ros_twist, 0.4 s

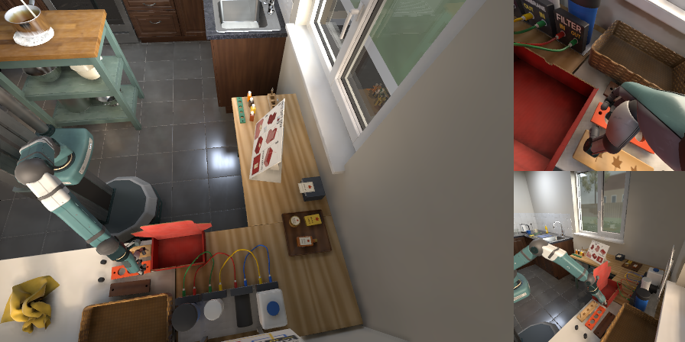R 487 -468 829, 24 36 -90, 6 -93 -36, 24, tips 16 20 107, 17 74 107, 6 43 74. Base. Camera 934 -611 2037, 8 44 -89, 100 -6 6

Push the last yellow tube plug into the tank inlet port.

twist: {linear: {x: 0.027, y: 0.019, z: -0.069}, angular: {x: 0.00, y: 0.00, z: 0.02}}
gripper: {position: 0.024}
thumb: {thumb_x: 0.000, thumb_y: 0.000, thumb_z: 0.000}
index: {index_x: 0.000, index_y: 0.000, index_z: 0.000}
middle: {middle_x: 0.000, middle_y: 0.000, middle_z: 0.000}
cmd_vel: {linear: {x: 0.000, y: 0.000}, angular: {z: 0.000}}
